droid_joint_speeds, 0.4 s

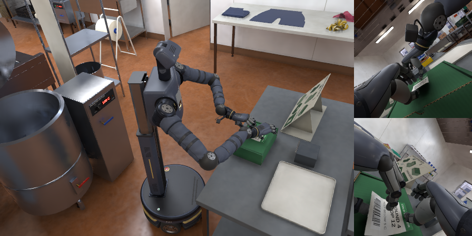R joints 63 39 -80 96 25 -26 49, 641 -53 935, 40 29 -87, 70 52 50, 49, tips 16 15 124, 21 79 125, 4 80 125, -12 80 122, -28 82 109. L joints 56 32 -89 113 -23 -55 87, 548 -25 936, 60 -30 -74, -66 33 -67, 22, tips 14 -28 124, 21 -65 126, 4 -65 125, -13 -66 121, -27 -68 109. Torso joints 706. Base. Camera 356 -1320 2104, -15 76 -63, 99 13 -8

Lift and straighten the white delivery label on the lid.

[0.00, 0.00, 0.00, 0.00, 0.00, 0.00, 0.00, 0.44, -0.001, -0.002, 0.001, 0.000, 0.000, 0.000, 0.000, 0.000, 0.000, 0.000, 0.000, 0.000, 0.000, 0.000, 0.000, 0.31, -0.05, -0.05, -0.01, 0.81, -0.09, -0.28, 0.77, 0.000, 0.000, 0.000, 0.000, 0.000, 0.000, 0.000, 0.000, 0.000, 0.000, 0.000, 0.000, 0.000, 0.000, 0.000, -0.001, 0.000, 0.000, 0.000]
